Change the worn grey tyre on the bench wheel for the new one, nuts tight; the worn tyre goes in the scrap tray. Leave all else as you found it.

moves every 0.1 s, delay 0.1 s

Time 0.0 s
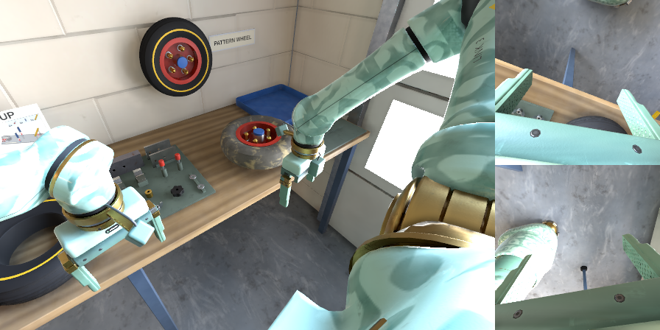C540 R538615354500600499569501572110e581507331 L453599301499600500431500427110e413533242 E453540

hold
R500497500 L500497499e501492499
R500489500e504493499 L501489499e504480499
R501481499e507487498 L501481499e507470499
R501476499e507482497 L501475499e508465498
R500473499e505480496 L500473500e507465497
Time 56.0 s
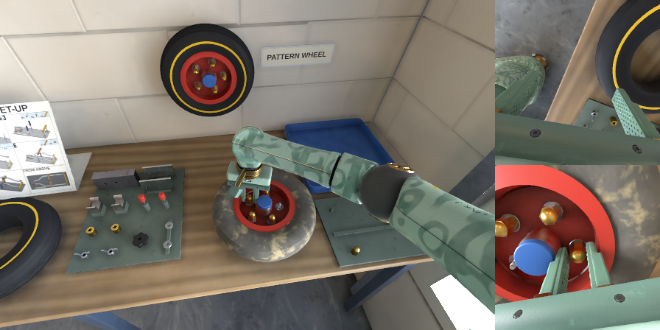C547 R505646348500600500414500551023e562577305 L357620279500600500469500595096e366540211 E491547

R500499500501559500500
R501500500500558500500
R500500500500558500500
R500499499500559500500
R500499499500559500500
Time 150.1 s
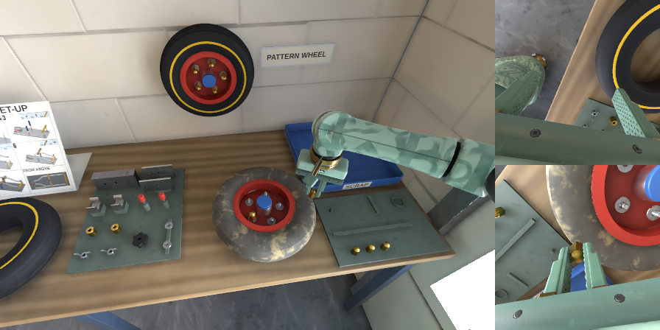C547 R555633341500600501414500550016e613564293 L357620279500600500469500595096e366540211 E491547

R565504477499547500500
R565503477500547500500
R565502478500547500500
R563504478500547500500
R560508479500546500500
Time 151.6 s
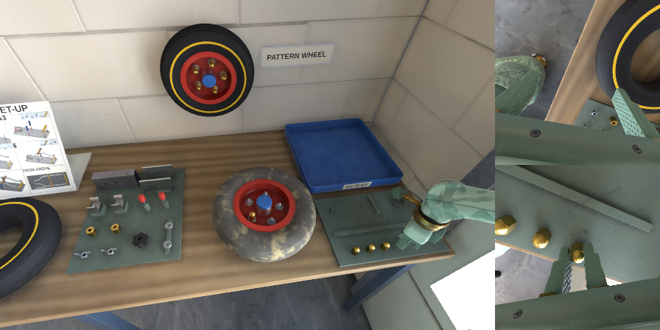C547 R612663321500600500574501567017e631561270 L357620279500600500469500595096e366540211 E491547

hold
R500500500
hold
hold
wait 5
R500500500500500500510
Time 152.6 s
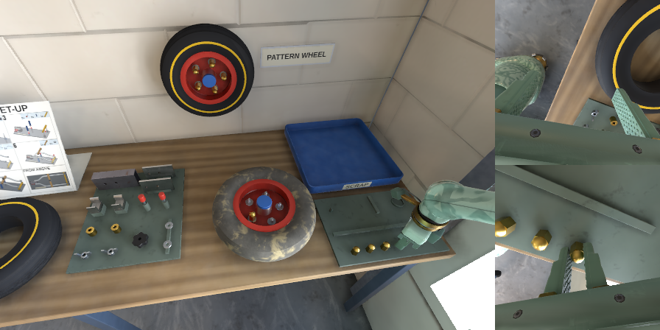C547 R612663321500600500574501568016e631561270 L357620279500600500469500595096e366540211 E491547

hold
hold
hold
R500497499
R500489499
R497480500500501500500
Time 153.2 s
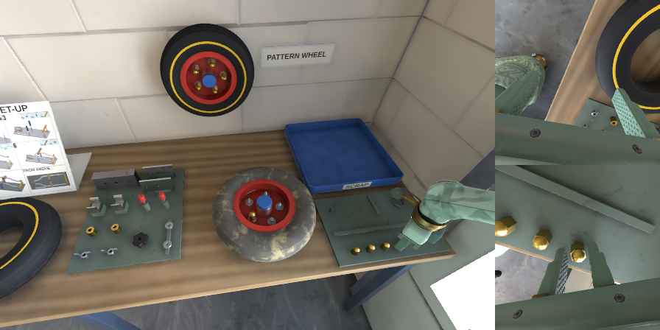C547 R612660321500600500574501568026e632559269 L357620279500600500469500595096e366540211 E491547

R487470501500504500500
R476461503500508500500
R465456504500512500500
R455457505500516500500
R446464506500521500500
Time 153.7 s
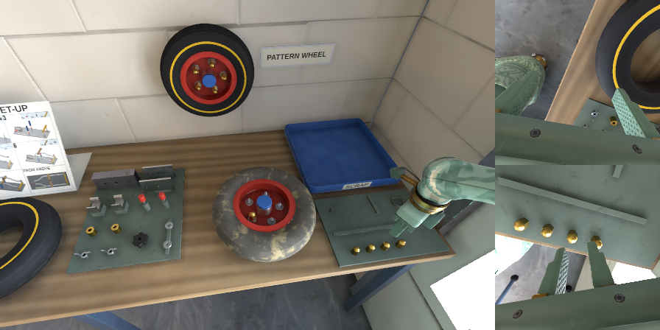C547 R597641323500600500585500553026e634553269 L357620279500600500469500595096e366540211 E491547

R438474508500525501500
R432487509500528501500
R428496509500531500500
R426500509500532500500e459516544
R427501508500533501500
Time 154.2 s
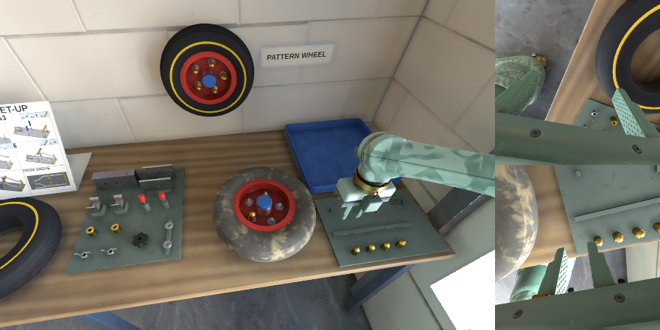C547 R556634328500600500600500496026e618561288 L357620279500600500469500595096e366540211 E491547

R428500508500533501500
R428500508500532501500
R428501508500532501500
R431501508501531501500
R441502507501528501500
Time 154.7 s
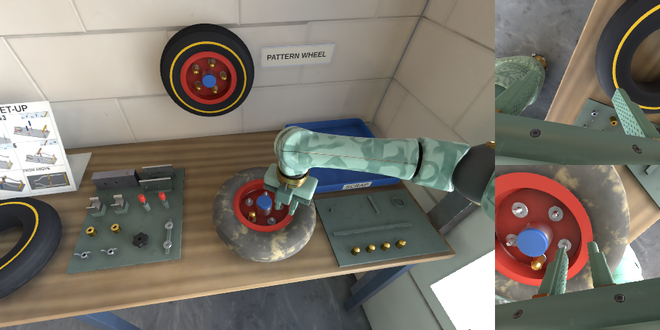C547 R521634332501600500583499445026e587566306 L357620279500600500469500595096e366540211 E491547

R454504505501525501497
R474509503501521501500
R490513501500516501500
R499509500500509501500
R501503500
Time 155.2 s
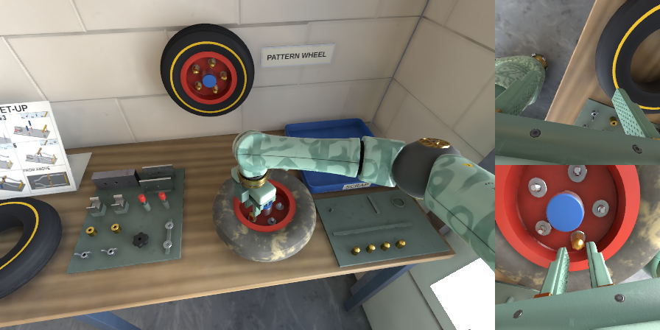C547 R507639334500600500560500420023e574568309 L357620279500600500469500595096e366540211 E491547

hold
hold
hold
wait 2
R500501500
R500507499
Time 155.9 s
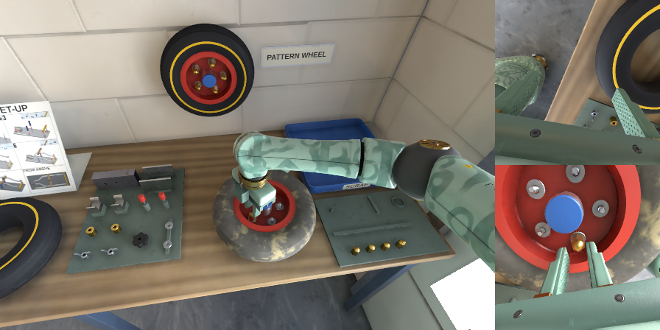C547 R508639334500600500560500420023e574569308 L357620279500600500469500595096e366540211 E491547

R501514499
R501516499
R500514499
R500508500
R500502500500500500489
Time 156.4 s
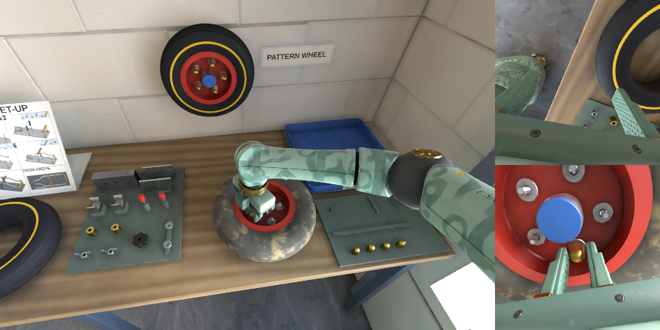C547 R508646334500600500560500420023e573572307 L357620279500600500469500595096e366540211 E491547

hold
hold
hold
R500499500
hold
R500499500500498500492
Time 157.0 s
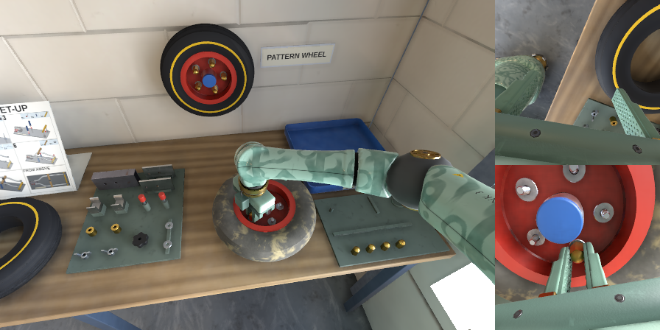C547 R508646334500600500560500420017e573572307 L357620279500600500469500595096e366540211 E491547

R500499500500487500492
R500499500500473500492
R500499500500458500500
R500499500500447500500
R500499500500443500500
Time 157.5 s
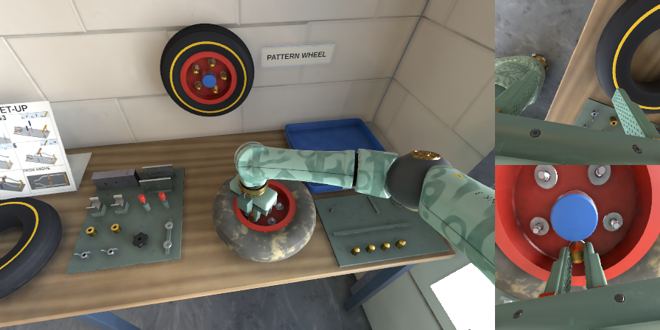C547 R508646334500600500591500458016e573573307 L357620279500600500469500595096e366540211 E491547

R500499499500442500500
R501499499500441499500
R501499499500441499500
R501499499500441499500
R501499500500441499500
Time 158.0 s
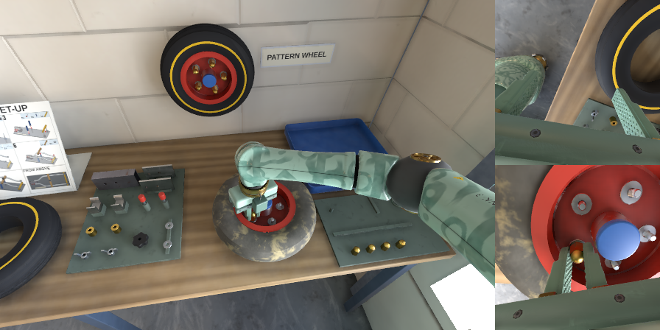C547 R508646334499600500578501563016e573574306 L357620279500600500469500595096e366540211 E491547

R501499500500441499500
R501499500500441499500
R501499500500442499500
R501499500500442499500
R501499500500441499500
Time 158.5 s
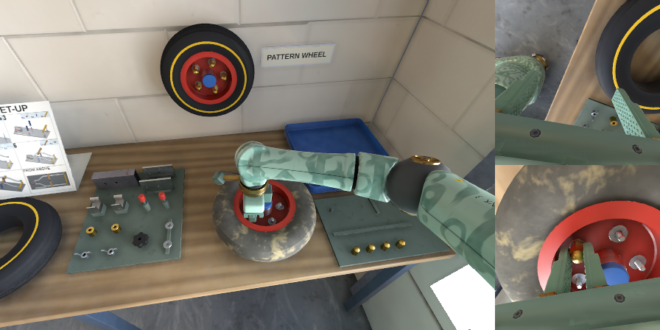C547 R507646334499600499477500597016e573575306 L357620279500600500469500595096e366540211 E491547

R501499500500441499500
R501499500500441499500
R501499500500442499500
R501499500500442500500
R501499501500441500500
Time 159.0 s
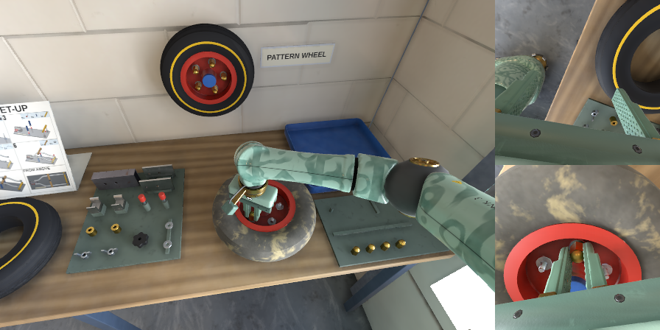C547 R507646334500600499402500522016e573576305 L357620279500600500469500595096e366540211 E491547

R501499501500441499500
R501499501500441499500
R501499501500442500500
R501499501500444500500
R500499500500453500500
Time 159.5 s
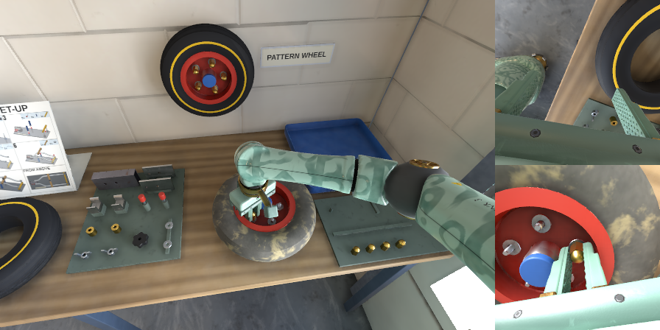C547 R508646334500600500438500422016e573576305 L357620279500600500469500595096e366540211 E491547

R500499500500466500500
R500499500500481500500
hold
hold
hold
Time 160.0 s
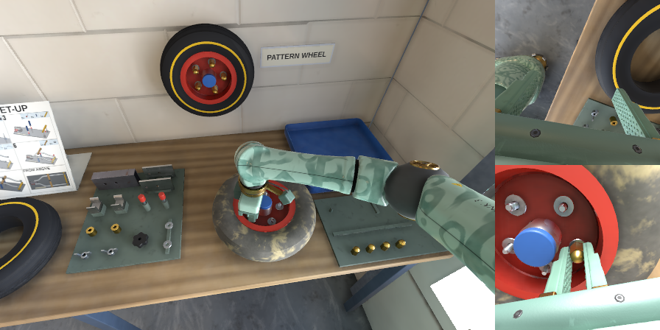C547 R508646334500600500476500403016e573576305 L357620279500600500469500595096e366540211 E491547

R500499500500500500510
R500499500500500500507
hold
hold
R501500500500512500500
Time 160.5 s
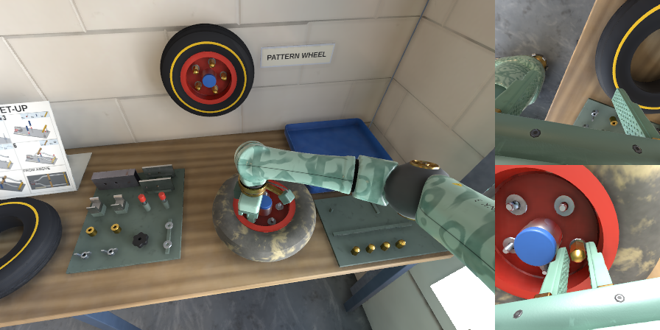C547 R508646334500600500476500403023e573576305 L357620279500600500469500595096e366540211 E491547

R501500500501532500500
R500500499501547500500
R501500499500555500500e500496502
R500499500500557500500
R500499500500558500500
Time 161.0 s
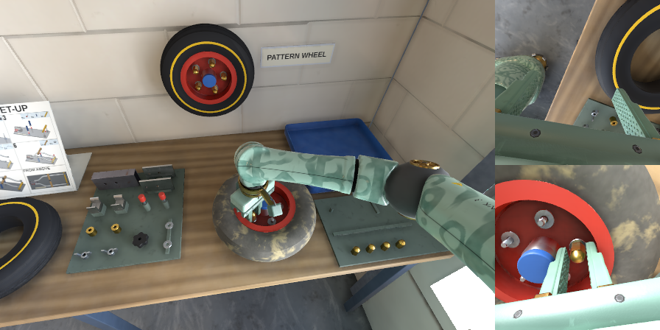C547 R508646334500600500416500445023e572575305 L357620279500600500469500595096e366540211 E491547

R500500499500559500500
R501500500500559501500
R500500500500559501500
R500500499500559500500
R500499499500558500500
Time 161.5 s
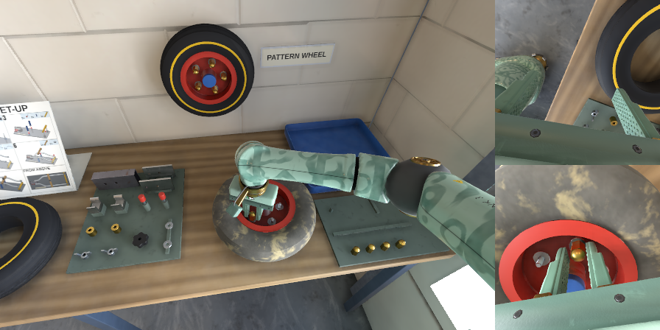C547 R508646334500600500421500561023e573575306 L357620279500600500469500595096e366540211 E491547

R500499500500558500500
R500500500500559500500
R500500500500559500500
R500499500500558500500
R500499500500559500500
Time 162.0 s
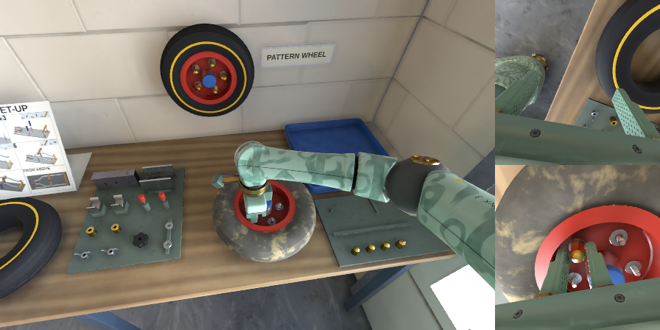C547 R508646334500600500509500600023e573574306 L357620279500600500469500595096e366540211 E491547

R500500499500559500500
R501500499501558500500
R501499500501558500500
R500499500500559501500
R500500500500559501500
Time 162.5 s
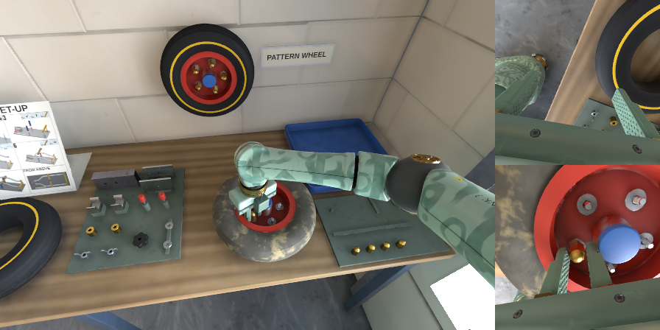C547 R508646334500600500593500536023e573574306 L357620279500600500469500595096e366540211 E491547

R500500500500559500500
R500499500500557500500
R500499500501552501500e501495503
R501499500501539501500
R501500499500518500500
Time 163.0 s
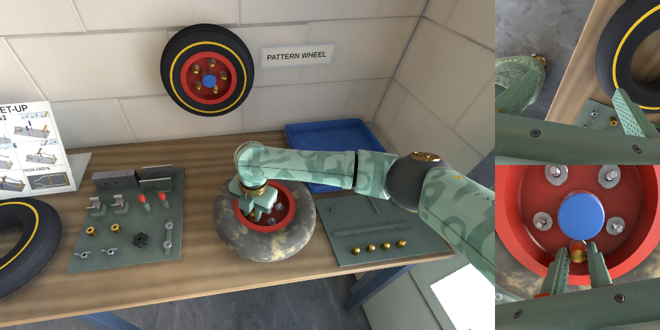C547 R508646334500600501574501433023e573572307 L357620279500600500469500595096e366540211 E491547

R500500499500504500489
hold
hold
hold
R500499500500489500500
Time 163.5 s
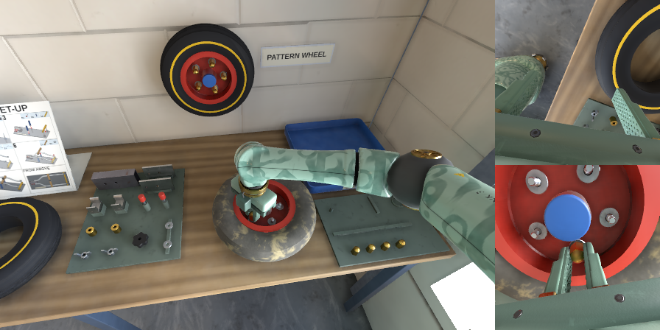C547 R508646334500600501572500431017e573572307 L357620279500600500469500595096e366540211 E491547

R500499500499469500495
R500499500499453500500
R500499500500445500500
R500499500500442499500
R500499500500441499500
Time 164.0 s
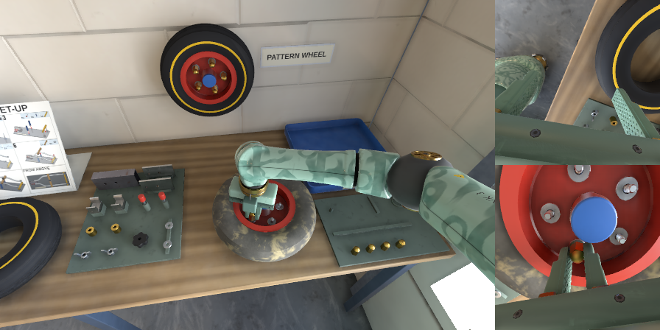C547 R508646334500600500600500509017e573573306 L357620279500600500469500595096e366540211 E491547

R501499500500441500500
R501499500500442499500
R501499500500441499500
R501499500500441499500
R501499500500441499500
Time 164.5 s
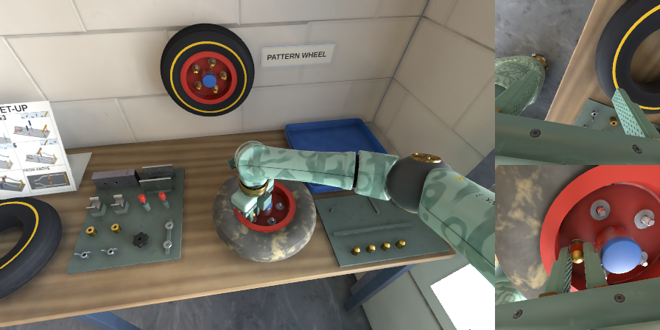C547 R507646334499600500535500594017e573574306 L357620279500600500469500595096e366540211 E491547

R501499500500442499500
R501499500500442499500
R501499500500441499500
R501499500500441500500
R501499500500441500500
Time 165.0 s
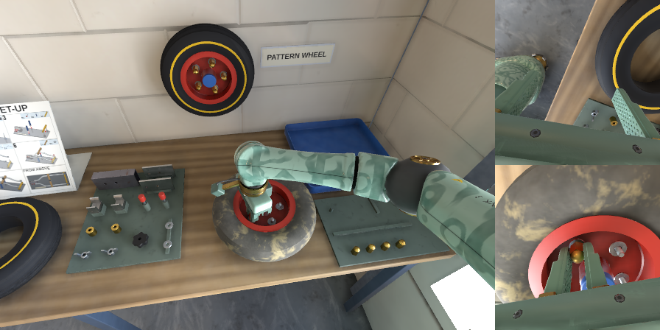C547 R507646334500600500440500580017e573575306 L357620279500600500469500595096e366540211 E491547

R501499500500441499500
R501499501500442499500
R501499501500442500500
R501499501500441500500
R501499501500441500500
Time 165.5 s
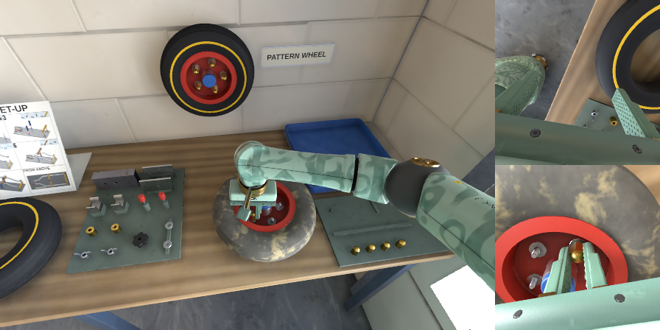C547 R508646334500600500402500480017e573576305 L357620279500600500469500595096e366540211 E491547

R501499501500441500500
R500499501500444499500
R500499501500448499500
R500499500500461500500
R500499500500481500500
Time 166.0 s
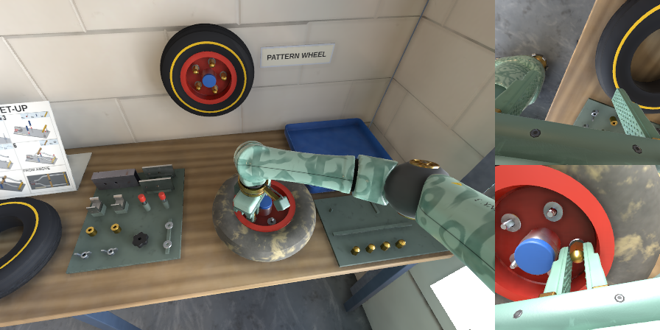C547 R508645334500600500472500404017e573576305 L357620279500600500469500595096e366540211 E491547

hold
hold
R500499500500501500510
R500499500500500500507
R500499500500503500500
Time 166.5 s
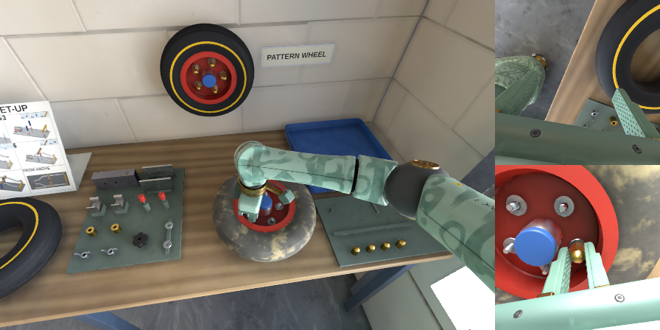C547 R508645334500600500476500403026e573576305 L357620279500600500469500595096e366540211 E491547

R500500500500521500500
R501500500500541500500
R501500499501552500500
R501500499501557500500
R500499500500559501500
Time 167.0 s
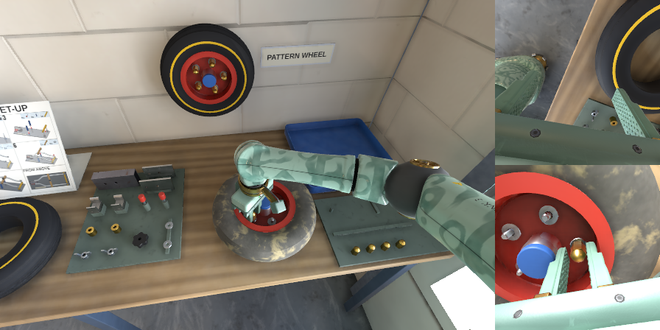C547 R508645334501600500423501436024e573576305 L357620279500600500469500595096e366540211 E491547

R500499500500559501500e500496502
R500500500500558500500
R500500500500558500500
R500500499500559500500
R500499499500559500500
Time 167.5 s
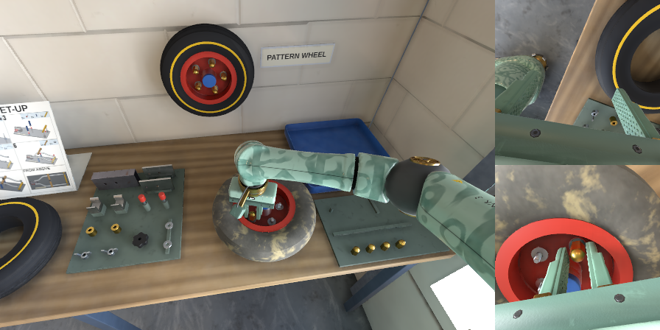C547 R508646334500600500414500552024e573575306 L357620279500600500469500595096e366540211 E491547

R500499500500559500500
R501500500500559500500
R501500500500558500500
R500499500501558500500
R500499499501558500500
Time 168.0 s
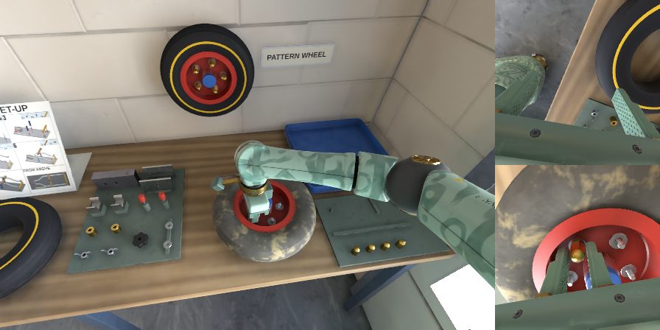C547 R508645334500600500498500600024e573574306 L357620279500600500469500595096e366540211 E491547

R500500499500559501500
R500500500500559501500
R500500500500559500500
R500499500500559500500
R500499500500558501500
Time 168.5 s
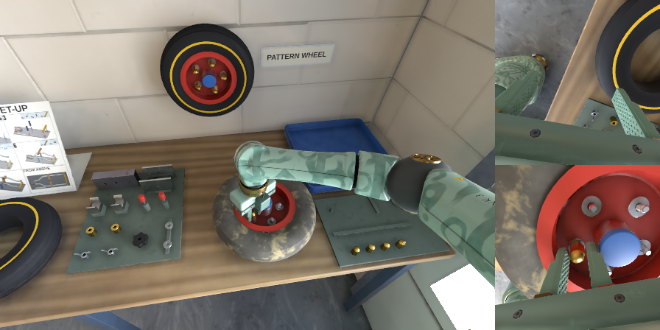C547 R508645334500600500594500535024e573574306 L357620279500600500469500595096e366540211 E491547

R500499500500558501500
R501500499500558500500
R500500499500555500500
R500499500501548500500
R500499500500529500500
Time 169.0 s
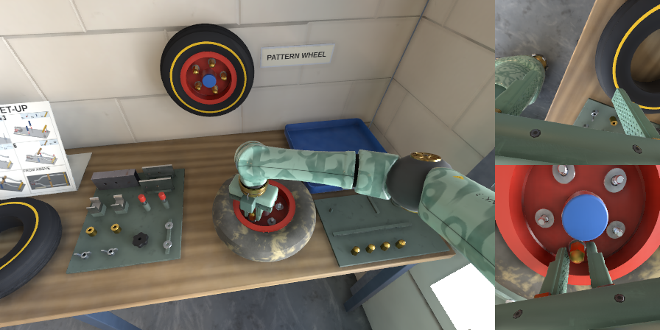C547 R508645334500600500578500437024e573573307 L357620279500600500469500595096e366540211 E491547

R500500500500510500489
hold
hold
hold
R501500500500496500495
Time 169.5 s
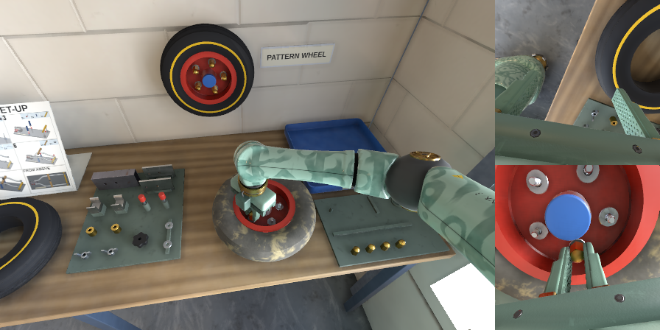C547 R508645334500600500572500431017e572573307 L357620279500600500469500595096e366540211 E491547

R501500500500479500500
R501500499500460500500
R501500499500448500500
R501500499500443500500
R501500499500441500500
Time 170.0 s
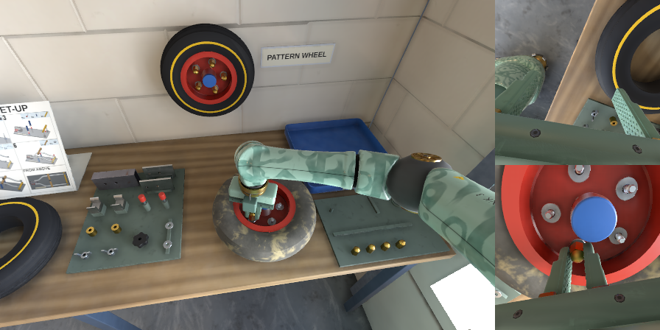C547 R508645334500600500600500509017e573574306 L357620279500600500469500595096e366540211 E491547

R501500499500441499500
R501500499500441499500
R501500499500441499500
R501500499500442499500
R501500499500441499500
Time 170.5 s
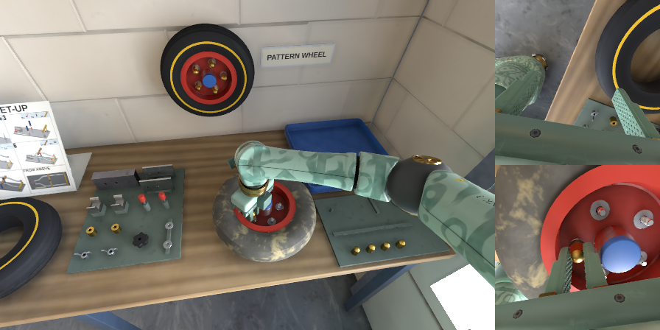C547 R507645334499600500535500593017e573575306 L357620279500600500469500595096e366540211 E491547

R502500500500441499500
R502500500500441499500
R502500500500441499500
R502500500500441499500
R502500500501441499500
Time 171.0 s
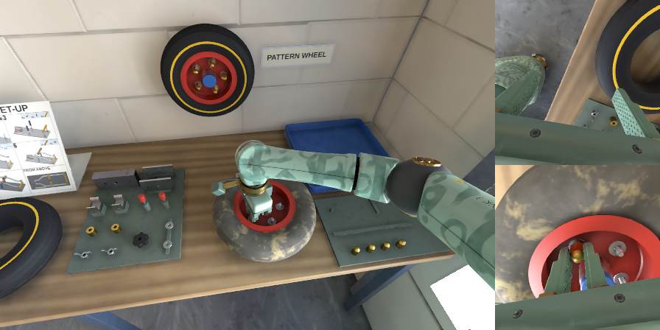C547 R507645334499600499440500580017e573575305 L357620279500600500469500595096e366540211 E491547

R502500500501441499500
R502500500501442499500
R501500500500441499500
R501500500500441499500
R501500500500441499500
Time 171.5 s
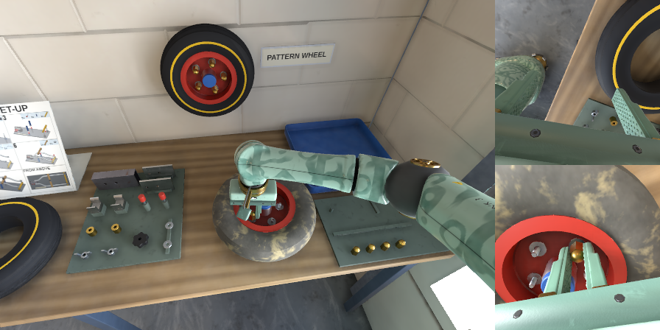C547 R507645334500600500405500469017e573576305 L357620279500600500469500595096e366540211 E491547

R501500500500442499500
R501500500500442499500
R501500500500445500500
R501500500500452500500
R501500500500471500500
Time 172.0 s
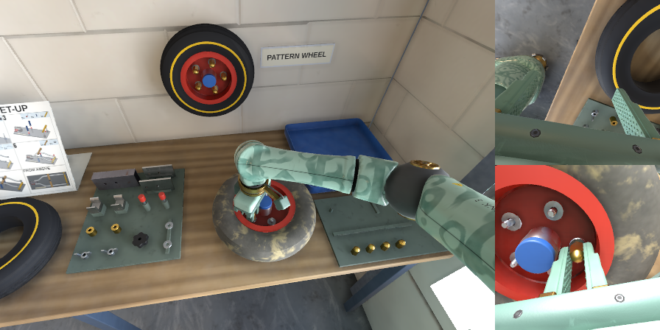C547 R508645334500600500468500405017e573576305 L357620279500600500469500595096e366540211 E491547

hold
hold
hold
R501500500501500500510
R501500500501500500507
hold
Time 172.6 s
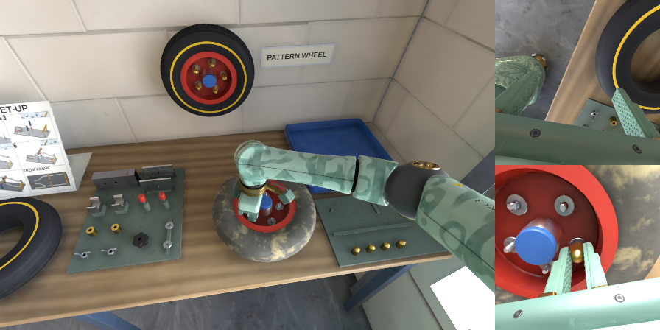C547 R508645334500600500476500403026e573576305 L357620279500600500469500595096e366540211 E491547

hold
R500499500500511500500e499496503
R500499500500532500500
R500499500500547500500
R501500500500555500500
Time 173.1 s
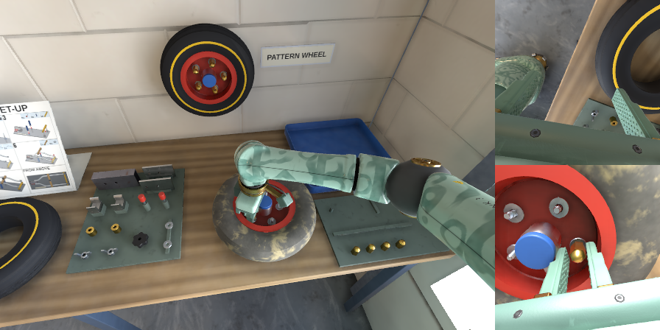C547 R508645334500600500447500415023e573575305 L357620279500600500469500595096e366540211 E491547

R500500499500558500500
R500499499500559500500
R500499500500559500500
R501500500500559501500
R500500499501558501500
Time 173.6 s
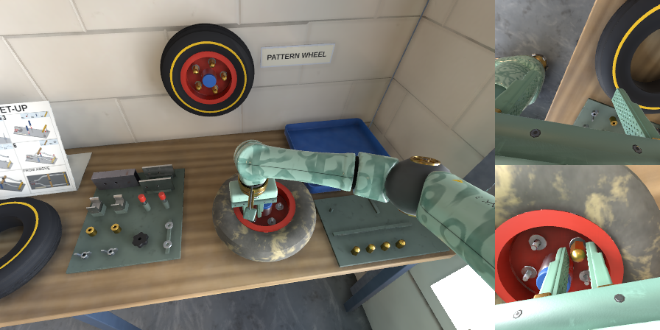C547 R508645334500600500400500510024e573575306 L357620279500600500469500595096e366540211 E491547

R500500499500558500500
R500499500500559500500
R500499500500559500500
R500500500500559500500
R500500500500558500500
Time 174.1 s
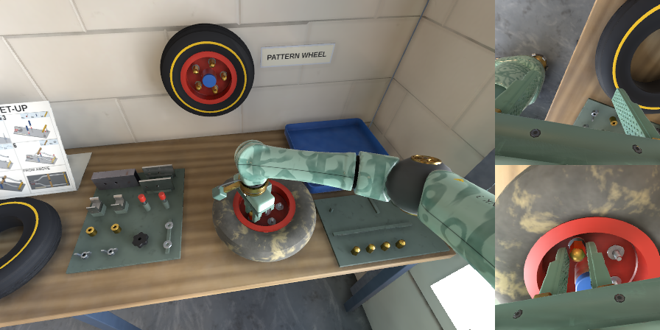C547 R508645334500600500465500594024e573574306 L357620279500600500469500595096e366540211 E491547

R500499500500558500500
R500499500500559500500
R500500499500559500500
R501500499501559500500
R501499500501559501500
